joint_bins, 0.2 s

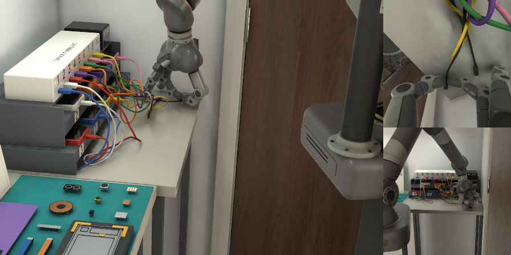R joints -52 36 -10 100 -22 48 -4, 514 363 864, 19 -11 -98, 74 67 7, 2, tips 0 -15 158, 30 109 170, 0 11 161, -30 102 173. Torso joints 708. Base. Camera -944 607 1415, 90 -17 -39, -17 -99 4

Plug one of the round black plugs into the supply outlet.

134 115 133 141 131 116 119 0 128 128 128 128 128 128 128 128 128 128 126 129 128 128 128 128
